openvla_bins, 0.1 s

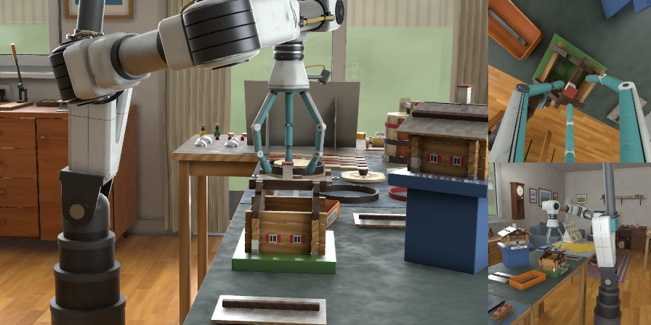R 86 7 1492, 1 99 14, -6 14 -99, 59, tips 0 -20 200, 38 22 200, -38 22 200. Base. Camera 425, 1 -99 -16

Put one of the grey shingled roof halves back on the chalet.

127 123 121 128 128 128 86 128 128 128 128 128 128 128 128 128 128 128 128
